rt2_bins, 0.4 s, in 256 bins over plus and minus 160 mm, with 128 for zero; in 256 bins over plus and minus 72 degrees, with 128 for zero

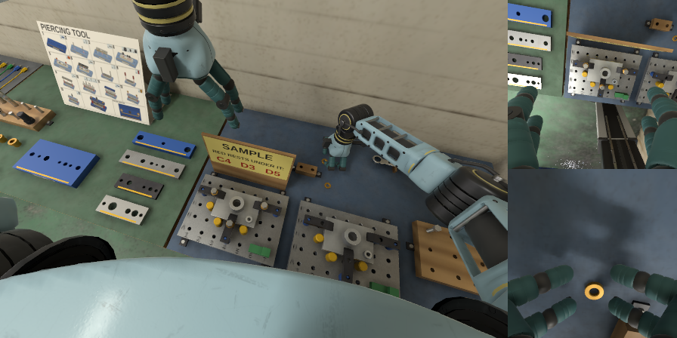R 552 -206 6, 0 0 -100, -99 -12 0, 31, tips 19 -24 109, 19 23 109, -19 23 109, -19 -23 109. L 362 143 396, 0 0 -100, 0 -100 0, 112, tips 19 66 131, 19 -66 131, -19 -66 131, -19 66 131. Base. Camera 119 10 653, 48 7 -87, 15 -99 0

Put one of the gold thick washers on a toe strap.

0 127 128 126 128 128 128 181 128 128 128 128 128 128 128 128 128 128 128 128 128 128 128 128 128 128 0 128 128 128 128 128 128 128 128 128 128 128 128 128 128 128
